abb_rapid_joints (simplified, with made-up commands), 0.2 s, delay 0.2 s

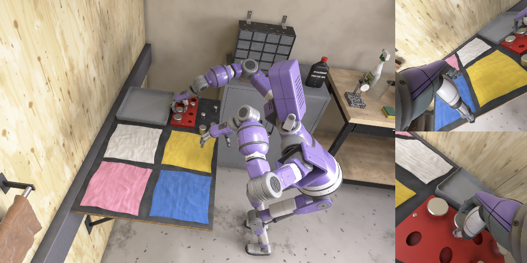R joints -25 136 53 85 88 -48 43, 665 -252 938, 1 0 -100, 100 0 1, 37, tips 16 21 124, 24 73 125, 6 74 125, -10 43 56. L joints 151 50 -75 122 88 -99 71, 455 140 1096, 0 0 -100, -100 0 0, 96, tips 15 12 123, 21 -106 124, 4 -106 125, -13 -107 122. Torso joints 309. Base. Camera 543 1015 1980, 0 -73 -69, -99 -9 9
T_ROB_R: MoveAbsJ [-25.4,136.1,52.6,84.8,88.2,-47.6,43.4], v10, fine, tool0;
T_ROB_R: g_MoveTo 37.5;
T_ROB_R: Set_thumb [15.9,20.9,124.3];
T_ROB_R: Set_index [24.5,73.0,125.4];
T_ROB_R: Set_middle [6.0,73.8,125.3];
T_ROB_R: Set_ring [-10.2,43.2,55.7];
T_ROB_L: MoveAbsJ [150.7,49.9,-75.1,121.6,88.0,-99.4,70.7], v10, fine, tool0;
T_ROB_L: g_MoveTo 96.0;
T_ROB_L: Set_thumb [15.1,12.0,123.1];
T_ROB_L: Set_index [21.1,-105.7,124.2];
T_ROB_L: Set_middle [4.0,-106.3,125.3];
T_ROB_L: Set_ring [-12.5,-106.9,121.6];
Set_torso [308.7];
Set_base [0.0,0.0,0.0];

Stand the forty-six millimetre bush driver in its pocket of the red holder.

T_ROB_R: MoveAbsJ [-25.4,136.1,52.6,84.8,88.2,-47.5,43.5], v10, fine, tool0;
T_ROB_R: g_MoveTo 39.7;
T_ROB_R: Set_thumb [15.9,19.9,124.3];
T_ROB_R: Set_index [24.4,74.8,125.4];
T_ROB_R: Set_middle [6.2,75.6,125.5];
T_ROB_R: Set_ring [-10.2,43.3,55.7];
Set_base [0.0,-0.1,0.0];
